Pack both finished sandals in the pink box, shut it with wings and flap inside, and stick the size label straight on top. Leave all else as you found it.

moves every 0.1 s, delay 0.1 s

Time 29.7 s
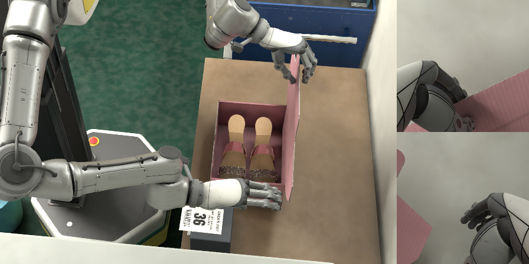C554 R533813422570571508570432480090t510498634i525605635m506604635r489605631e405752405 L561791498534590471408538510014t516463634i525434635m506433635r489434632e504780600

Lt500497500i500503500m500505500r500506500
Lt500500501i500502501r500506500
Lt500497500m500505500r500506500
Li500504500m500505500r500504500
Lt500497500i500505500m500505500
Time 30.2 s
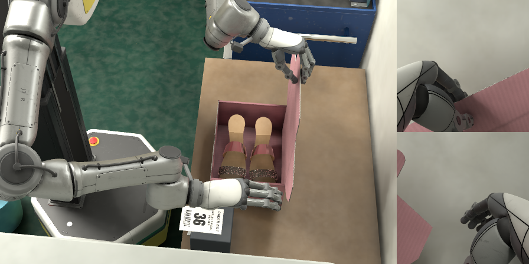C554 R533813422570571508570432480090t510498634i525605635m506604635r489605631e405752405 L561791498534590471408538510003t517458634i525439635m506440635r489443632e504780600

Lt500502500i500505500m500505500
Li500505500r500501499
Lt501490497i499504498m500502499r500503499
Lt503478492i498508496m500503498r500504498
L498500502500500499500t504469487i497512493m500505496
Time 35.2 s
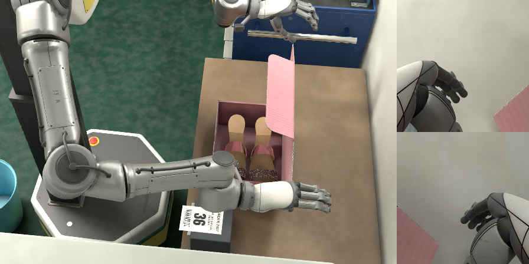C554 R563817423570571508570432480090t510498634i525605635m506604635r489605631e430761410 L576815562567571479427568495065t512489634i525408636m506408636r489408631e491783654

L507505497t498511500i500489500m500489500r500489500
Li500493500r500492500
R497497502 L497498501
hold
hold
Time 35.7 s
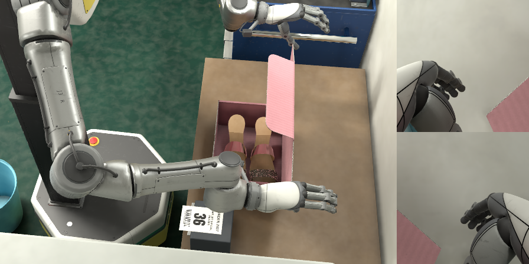C554 R566817423570571508570432479090t510498634i525605635m506604635r489605631e434762411 L580817561567571479427568495090t510502634i525395636m507396636r489395631e493783650

hold
R500500501 L500499500
R499499501
hold
hold
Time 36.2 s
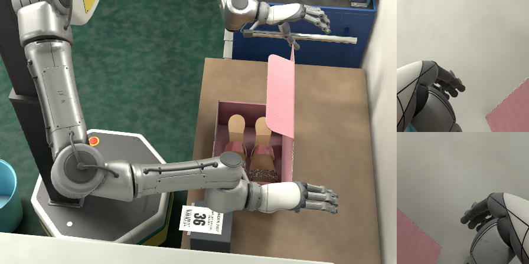C554 R566818423570571508570432479090t510498634i525605635m506604635r489605631e434762411 L580817560567571479427568495091t510502634i525395636m507396636r489395631e494783649

hold
R499498510 L498500491
R497498519 L496499483
R492498521500501500500 L491499482500501500500
R486499517 L485499488
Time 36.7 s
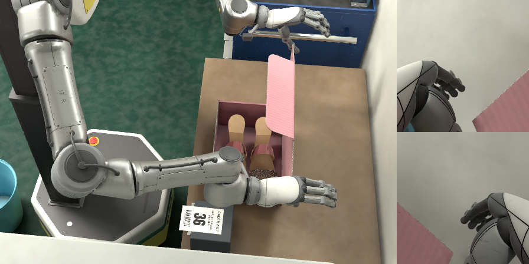C554 R565818428570571507570432479090t510498634i525605635m506604635r489605631e434762411 L579817555567571479427568495091t510502634i525395636m507396636r489395631e494785645

R480498513 L479499493e497504497
R478498511 L477499496e496504499
R478499513 L476499495e495506498
R479499514 L476500493e494508496
R480500514 L477500492e494508495
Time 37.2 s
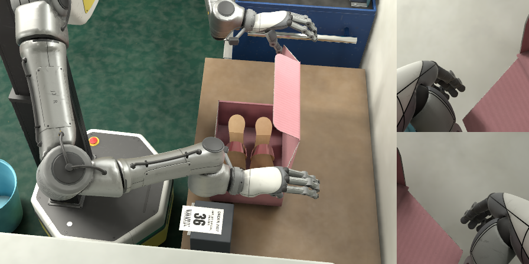C554 R554817434570571507570432479091t510497634i525605635m506604635r489605631e426760409 L567817552567571478427568496091t510502634i525395636m507396636r489395631e491788645

R482500515501499501500 L478500491499500501500
R485501517504496504500 L481501488497503504500
R488502519507493507500 L484502486495506508500
R492502520508491508500 L488503486494508510500
R495503519508490509500 L491503486494509510500e505494504
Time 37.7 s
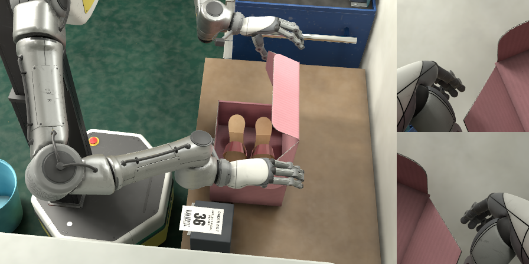C554 R547819443563575518577440481090t510497634i525605635m506604635r489605631e425755406 L558819545558576470420560498091t510502634i525395636m507396636r489395631e489790645

R500502516509490510500e520475495 L496503487493510511500
R503501514510489510500e526474497 L499502488492511512500
R504501513510488510500e527476499 L501502488492512512500
R503502513509488510500e526481501 L501502488492512511500
R504501513509488509500e525486503 L501502488492512511500
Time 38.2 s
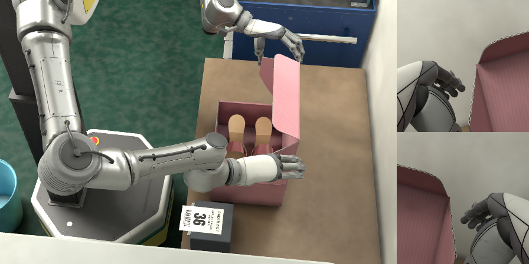C554 R547821450546579540589455488091t510497634i525605635m506604635r489605631e433746405 L557821537536580452411545507091t510502634i525395636m507396636r489395631e492785648

R504501514509488509500 L501501488492512510500
R504501515509487507500 L501501487492513508500
R504500516509486505500 L501501485492515507500
R503501516508485504500t500501500e509524510 L501500485492515506500
R504500517508485503500e511529513 L500500484492515505500
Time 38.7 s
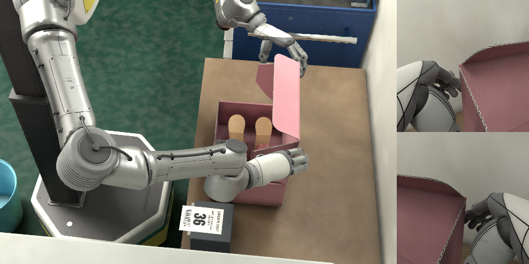C554 R549822459521575563595468506091t510497634i525605635m506604635r489605631e443747408 L557822528507576435409531526091t510503634i525395636m506396636r489395631e497780648

R504501518508485503500e513533516 L500500484492515505500
R503500517508486502500e513532518 L499499485493515503500t500499500
R497497513504490496500e501527512 L495496491495511496500
R490494508500495489500t500502501e485525506 L490494497498506489500
R483495505498497488500t500503501e477523503 L483496501500503487500i500501500
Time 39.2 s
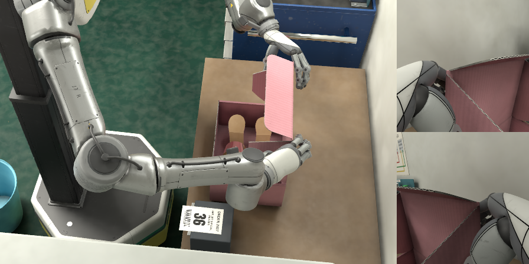C554 R550822466508569572591466522092t510496633i525605635m506604635r489605631e445759414 L556822521492569428416534542093t510504633i525395636m506396636r489395631e498781644

R480498504498498489500 L479498501500502489500t500498500
R478504505498498492500 L478504502499501492500t500497500
R478508505499499494500 L478509503499501494500
R478512504499499495500 L478513503500501495500
R478514503499498496500t500501500 L478514504500502496500
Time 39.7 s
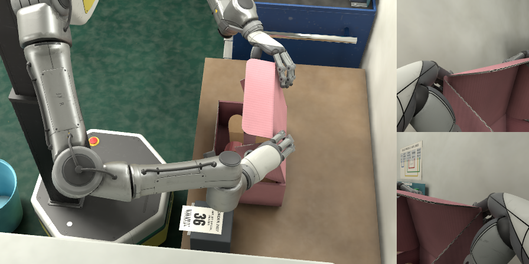C554 R540823467517570570584453527090t510498634i525605635m506604635r489605631e433767414 L546823522502570428424547545090t510502633i525396636m506396636r489395631e486791646

R479515502499498497500 L479515505500502497500
R481515500499498498500t500500499 L481516506501502498500
R483516496498497500500 L485516509502503499500i500499500
R486517493497496501500 L488517512502504501500t500501501
R489516490497495502500t500499500i500499500e505501501 L491517515503505502500i500501500
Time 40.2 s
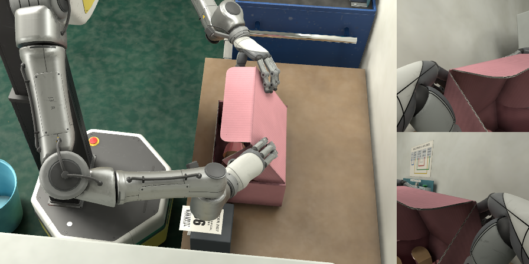C554 R530832466516571569581451532090t510499633i525606635m506604635r489605631e425773415 L537831525501571430428550549090t510501633i525394635m506396636r489395631e476798647

R490514488497494503500e508499501 L493515516503505502500i500502500
R494508491e507499501 L497509512502504501500
Ri500498500 L498503506
Ri500498501 Li500502501
Li500502501
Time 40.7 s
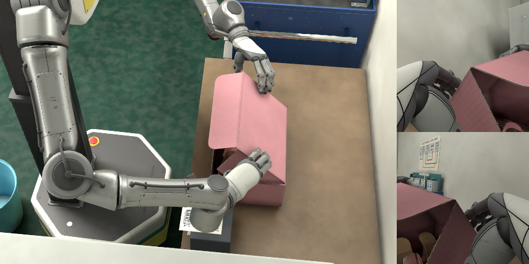C554 R527837462510573567580454538091t510498634i525605635m506604635r489605631e426773416 L534837530496574432431547555091t510502634i525394635m506396636r489395631e476797651

Li500503501
R499499501i499498500 Lt500500499
hold
R498499501 L498498501i499503500
Ri500499500
hold
Li500501500
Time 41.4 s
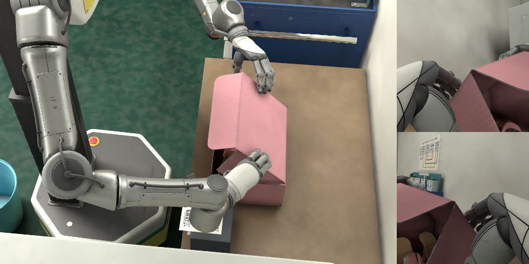C554 R527837462510573567580454538090t510498634i524604635m506604635r489605631e426773416 L534837530496574432430546555090t510502633i524396635m506396636r489395631e476796651

hold
R493489501501502500500t501504500m500496500r500497500 Li501502500r500501500
R481472501504506499500i500498500m500499500r500494500 L500499501
R474461500504510498500t500510501i500495501m500497500r500493500e456485487 Lt500499500m500501500
R474460499502513498500t500511501i500493501m500497500r500495500e454481487 Lr500501500
R480463498499514498500t500503500i500498500r500499500e461475487 L499499501t500497501m500500499r500502500
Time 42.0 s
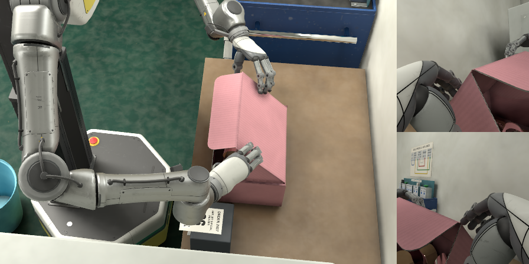C554 R520826461518571568583452528080t511505634i524601636m506602635r489599631e415768412 L534837530496574432431546555089t510502633i525397635m506396636r489396631e476796651

R486466497496515497500i500499499m500495500r500499500e471466486 Lt500499500m500501500r500501500
R490470499494515496500i500499499m500497500r500499500e482460486 Lt500498500m500500499r500502500
R492473504494514496500t500507500i500498500 L501499501t500494500i500504500m500502500r500505500
R495480517496510497500t500499500 Lt500491501i499505501m500502500
R500490535498505499500 L500499501500499500500t500501500i500501500r500500501
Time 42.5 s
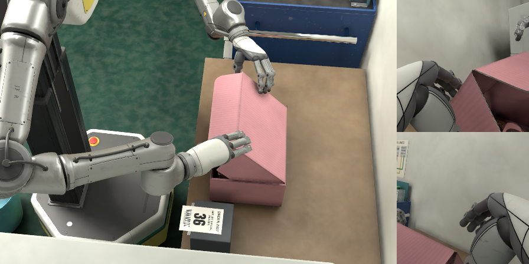C554 R514810461538575555585449510071t512509634i524597636m506597635r489597631e401749404 L535837530496574432431546555083t511497634i525399635m506398635r489400631e476796651

R504499547499502500500 Lt500501500i500501500r500499500
R506503550 L500500501t499504499m500501500
R507508545 L500499500t500499500i500501500r500502500
R508514536 L500498500t500495500i500503500m500502500r500504500
R507518524 L499499500t500501500i500501500r499500500
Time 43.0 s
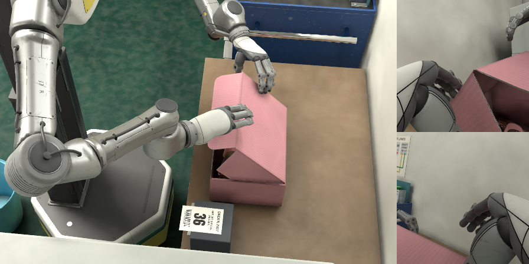C554 R518812483540575553586449508075t511505634i524597636m506597635r489597631e419743402 L535837530496574432430546554081t511497634i525400635m506399635r489401631e476796651

R505517510500499499500 L497500501500500499500t500501500i500501500r500499500
R502516503500500498500 L496501501500500498500
R501515501499500497500 L496502501500500497500t500501500i500501500
R500516501499500497500 L495504501500500497500
R499517501500500496500t500501500 L495506501499500496500
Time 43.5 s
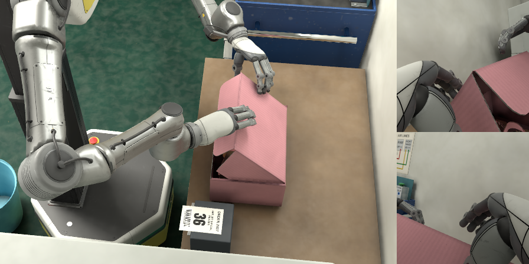C554 R520822487542574553584446509075t511505634i524597636m506597635r489597631e422756406 L534838530499574433432549554080t511497634i525400635m506401635r489401631e473799650

R498517501500500495500 L495507501499500495500
R497517501499500494500 L493508502499500494500
R496518502499500493500 L492509502500500494500
R494518502499501492500 L492510501499500493500
R494517502500501492500 L494511501499500493500
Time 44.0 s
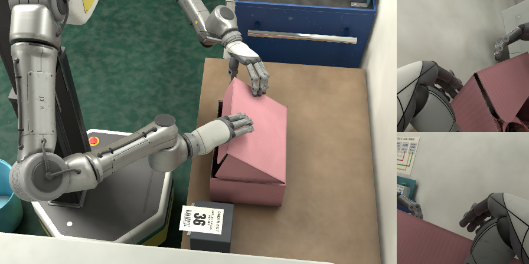C554 R519831487549570552578438510075t511506634i524596636m506597635r489597631e409774415 L531842530506573432437556554080t511497634i525400635m506401635r489401631e462806646

R494516503500500492500 L493511502499500493500
R494516503499501493500 L494511502500500493500
R493516501499502493500 L494511502499500494500
R493515500499501493500e473545573 L495511501499500494500
R493515500499501494500e485530557 L496510501499500494500i499502501
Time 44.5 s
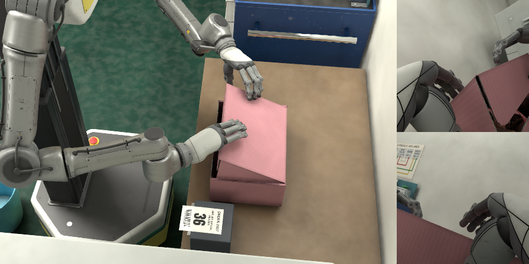C554 R516840487558564551569429511075t511505634i524596636m506597635r489597631e387803449 L529848531515570430445564553081t511497634i525400635m506401635r489401631e449813638

R495509501500501495500e494516534 L497509501500500495500
R496503501500500497500 L496509501500500497500e487506487
L496509501i500502500e490505489
R498497500 L496509500500499499500e492503491
R495494498 L497508501e495502493
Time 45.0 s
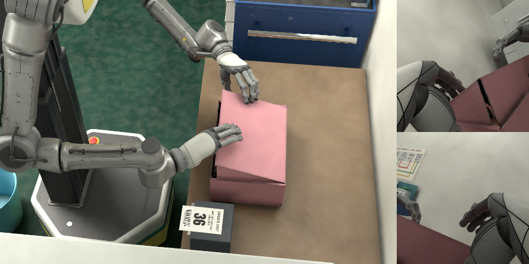C554 R515842487561561550566426511076t511504634i524596636m506597635r489597631e385807458 L528852531519569430448567553081t511497634i524400636m506400635r489401631e443815632

R490488492 L497509501500500499500
R485484486t500503500 L497510501i500502500m500502501
R483482483500501500500t500502500 L497509500500500499500i500502500
R480483480499503500500t500503500i500498500m500497500r500497500 L497508500i500501500
R476485475497506500500t500503500i500499500m500499500 L497508501500500498500i500499500
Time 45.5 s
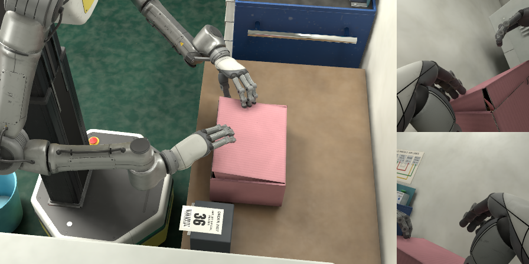C554 R507835479561562549567426510073t511507634i524596636m506596635r489597631e376802452 L526857531520568430449569552079t511497634i525402636m506401636r489400631e440817628

R471489472495510500500t500511500i500495500m500497500r500495500 L498509501
R469491469494513501500t500502500i500499500m500498500r500498500e462479498 L498509501
R468493467493514501500t501503500i500496500m500495500r500496500e463478499 L498509501
R469496467493514501500t500503500i500496500m500495500r500495500e465479504 L499510501
R471501468492514501500i500493500m500493500r500492500e469485513 L499508501m500502499
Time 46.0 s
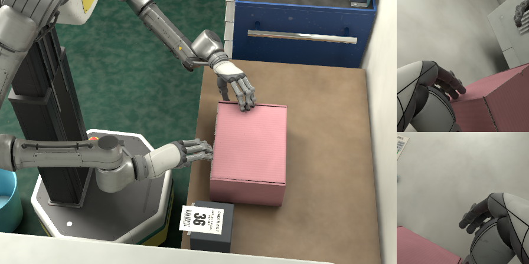C554 R493831464568567530569428504063t512512634i524592636m506592635r489591631e361793451 L526862531521568430451570552080t511497634i525401636m506400636r489399631e439817625

R473507470493514501500i501491500r500495500e474493522 L499505501501500500500
R476515472493514500500t501505500i501490500m500493500r500495500e480504533 L500498502
R478524474493514501500t501503500i500495500r500495500e488513544 L500487504r499505500
R480530475493513501500t501506500i500495500m500493500r500492500e496519551 L500477506m500504500
R481534476493513501500t501507500i500494500m500495500r500495500 L500472507m500500501r500501500
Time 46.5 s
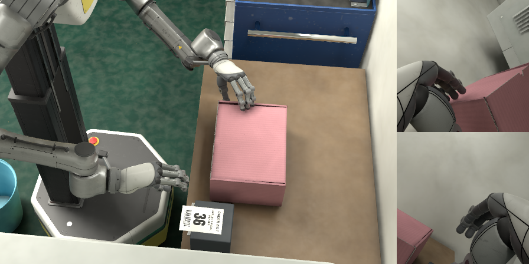C554 R480840445571570502570429495045t513519634i525580636m506582635r489581631e349793470 L526858532522568430451569553079t511497634i525401636m506402635r488401631e439817628

R486528482495511501500t501504500i500494500m500495500r500495500 L500478506m500499501r500499500
R493514492t501503500i500496500m500495500r500496500 L499488503m500498500
Rt501503500m500496500 Lr500499500
Rt500501500i500498500m500499500
Rt500507499i499495499m500498500
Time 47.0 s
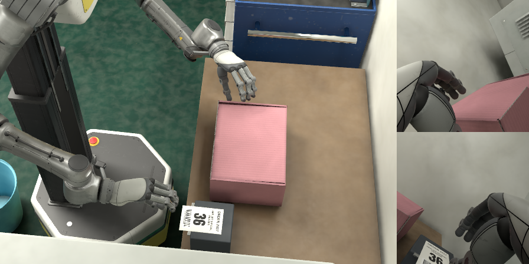C554 R476848440570571492570429491032t514526634i525574636m506575635r489575631e351798481 L526853533521568430451569553080t511497634i525401636m506401635r488400631e440816633

Rt500501500i500500499m500499500
R499502501499500499500t500501500i500499500r500499500
R499515500500498494500t500499501i500502501
R500529500501496488500m500499500
R502535501502496484500t500503500i500498500m500498500
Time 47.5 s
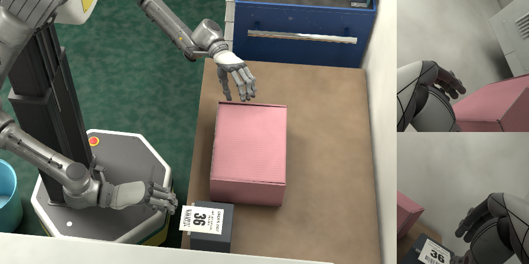C554 R476854440576565494565424493029t515527634i525573636m506574635r489574631e360805491 L526852533522568430451569553080t511497634i525401636m506401635r488400631e440816633

R503534500502496484500t500502500i500499500r500499500
R506526499502497488500
R510517499501497492500t500501500i500499500m500498500r500499500
R513509499500498495500t500501500m500499500r500498500
R514504498t500502500i500498500m500499500
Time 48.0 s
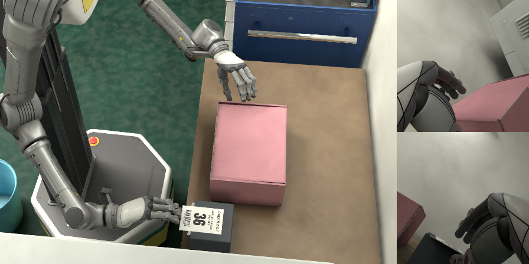C554 R481865440588548500548413494025t515530634i525571636m506571635r489572631e380814492 L526853533521568430451569553080t511497634i525401636m507401635r488400631e440816633

R515501498500500499500t500503499i500497499r500498500
R515501499501499499500t501508498i500495498m500498499e511503491
R509500500t500501500i500500499m500499500e506501493
R503499500500500500500i500502500e502500497
hold
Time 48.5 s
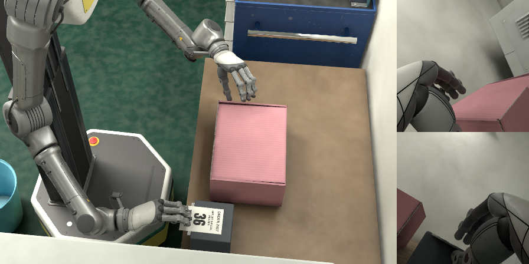C554 R487866439588547501547412494018t516534634i525568634m506570635r489570631e384815489 L526853533521568430451569553080t511497634i525401636m507401635r488400631e440816633

Rt500500501i500501501m500499500r500499500 L499499501
Rt501504500i500497501m500495500r500495500
Rt501505500
Rt501506500i500495500m500495500r500495500
Ri500494500m500495500r500495500
